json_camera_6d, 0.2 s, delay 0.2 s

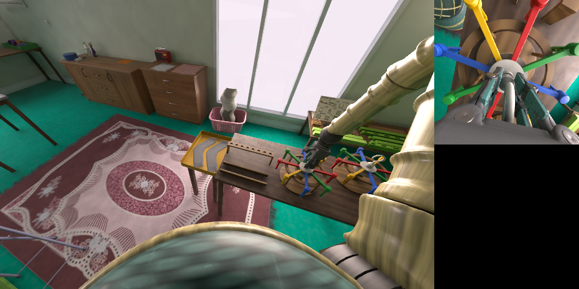R 540 112 856, 1 69 73, 26 -70 66, 26. Base. Head -8 46. Camera 872, 0 -69 -72
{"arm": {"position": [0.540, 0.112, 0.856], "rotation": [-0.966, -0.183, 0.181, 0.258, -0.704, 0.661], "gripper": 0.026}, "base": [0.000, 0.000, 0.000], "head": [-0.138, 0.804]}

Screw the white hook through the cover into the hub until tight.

{"arm": {"position": [0.538, 0.113, 0.857], "rotation": [-0.402, -0.667, 0.627, 0.916, -0.297, 0.271], "gripper": 0.000}, "base": [0.000, 0.000, 0.000], "head": [-0.135, 0.805]}
